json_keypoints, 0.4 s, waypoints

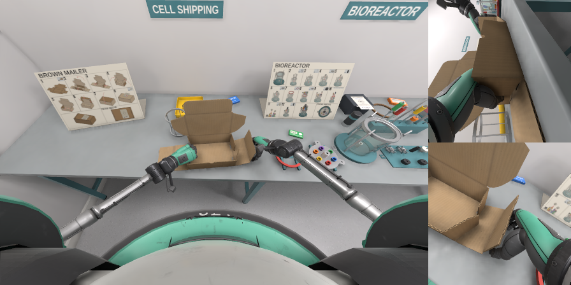R 440 -182 28, -4 29 -96, 99 17 1, 60, tips 15 9 124, 20 84 125, 4 84 125, -12 85 121, -27 87 109. L 454 112 31, 81 -1 -58, -15 96 -24, 0, tips 10 -38 124, 17 -49 125, 6 -46 63, -10 -43 56, -22 -41 51. Base. Head 0 54. Camera 78 0 639, 57 0 -82, 0 -100 0
{"right": {"points": [445.0, -216.6, 142.3, 400.3, -188.8, 27.2, 479.4, -175.3, 27.8], "thumb": [14.6, 8.8, 124.0], "index": [20.1, 84.4, 125.2], "middle": [4.1, 84.0, 125.0], "ring": [-12.2, 85.1, 121.4], "little": [-27.4, 86.7, 109.1]}, "left": {"points": [356.1, 113.8, 100.7, 452.4, 121.7, 28.9, 455.4, 102.5, 33.6], "thumb": [10.5, -37.9, 123.8], "index": [17.0, -48.9, 124.8], "middle": [6.4, -45.9, 62.6], "ring": [-10.1, -42.6, 56.0], "little": [-21.6, -41.3, 51.2]}, "base": [0.0, 0.0, 0.000], "head": [0.000, 0.948]}

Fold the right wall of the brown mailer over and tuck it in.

{"right": {"points": [435.1, -199.2, 165.4, 400.6, -164.7, 48.8, 479.5, -154.6, 55.7], "thumb": [14.9, 9.1, 124.1], "index": [21.6, 84.1, 125.2], "middle": [4.2, 84.1, 125.0], "ring": [-12.2, 85.0, 121.4], "little": [-27.4, 86.4, 108.8]}, "left": {"points": [355.3, 113.9, 77.5, 456.0, 123.0, 12.1, 458.9, 103.4, 16.9], "thumb": [19.5, -72.4, 106.8], "index": [24.0, -17.6, 106.1], "middle": [6.5, -45.1, 62.5], "ring": [-10.5, -42.0, 55.8], "little": [-21.1, -41.2, 51.2]}, "base": [0.2, 0.1, 0.000]}
